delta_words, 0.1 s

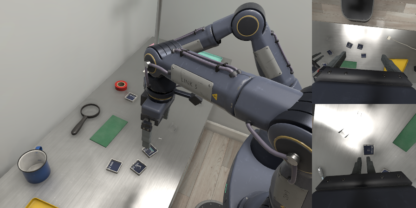R 56 693 769, 0 100 0, -99 0 -14, 15. L 41 502 449, 0 100 0, -42 0 -91, 110. Camera 780, 5 68 74, 100 -8 0

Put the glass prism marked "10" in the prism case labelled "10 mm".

R left 17 down 30 near 9 cw 6 L right 0
